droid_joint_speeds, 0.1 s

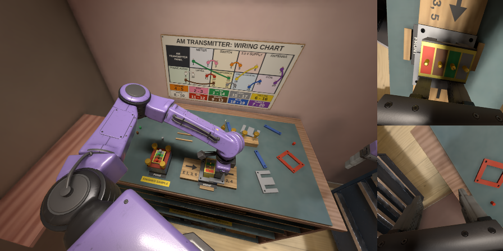R joints 103 26 56 41 -31 -97 39, 671 -320 161, 0 0 -100, 0 100 0, 69. L joints 93 38 70 113 -69 -89 36, 421 109 51, -1 4 -100, 91 41 1, 31. Torso joints 765. Base. Head 36 48. Camera 115 46 664, 54 39 -74, 58 -81 0

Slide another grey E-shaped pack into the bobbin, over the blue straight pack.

[0.00, 0.01, 0.00, 0.01, 0.00, 0.00, 0.00, 0.26, -0.01, 0.00, 0.01, 0.00, 0.00, -0.01, 0.01, 1.00, 0.001, 0.000, 0.000, 0.00, 0.00, 0.00]
